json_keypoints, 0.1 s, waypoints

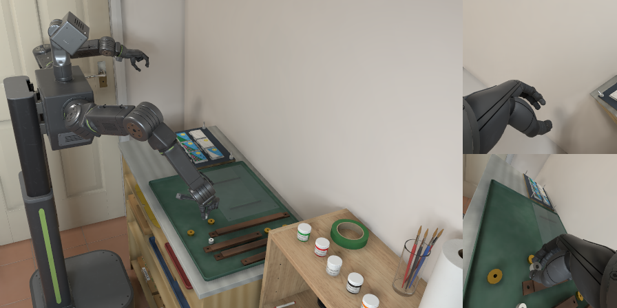R 412 -492 927, 0 0 -100, 64 77 0, 11, tips 13 26 105, 20 49 106, 5 49 105, -8 34 48, -18 33 43. L 462 389 1157, 42 4 -91, -90 -8 -42, 28, tips 13 -19 104, 20 -59 105, 5 -60 106, -8 -34 56, -18 -33 50. Base. Camera -142 -1697 2000, 40 75 -52, 90 -44 6
{"right": {"points": [411.8, -492.1, 1047.4, 402.2, -503.6, 927.4, 421.7, -480.2, 927.5], "thumb": [12.9, 26.1, 104.6], "index": [20.4, 49.3, 105.8], "middle": [4.8, 49.2, 105.0], "ring": [-8.0, 34.3, 48.4], "little": [-17.9, 33.3, 43.5]}, "left": {"points": [411.7, 384.1, 1265.7, 439.9, 386.7, 1146.6, 483.7, 390.5, 1166.9], "thumb": [12.7, -18.7, 104.1], "index": [20.3, -59.5, 105.3], "middle": [5.1, -60.0, 105.6], "ring": [-8.1, -33.9, 55.5], "little": [-17.7, -32.9, 49.8]}, "base": [0.0, 0.0, 0.000]}

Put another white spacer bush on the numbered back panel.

{"right": {"points": [411.8, -492.6, 1047.8, 405.6, -499.3, 927.8, 418.4, -484.0, 927.9], "thumb": [14.1, 37.9, 101.0], "index": [18.9, 43.0, 103.6], "middle": [5.3, 45.4, 103.4], "ring": [-8.1, 33.9, 48.6], "little": [-17.7, 33.3, 43.4]}, "left": {"points": [412.6, 383.9, 1265.6, 439.2, 385.9, 1146.0, 484.0, 389.9, 1166.2], "thumb": [12.7, -18.5, 104.1], "index": [20.2, -59.1, 105.2], "middle": [5.1, -60.0, 105.5], "ring": [-8.1, -33.4, 55.0], "little": [-17.5, -32.9, 49.8]}, "base": [-0.1, 0.2, 0.000]}
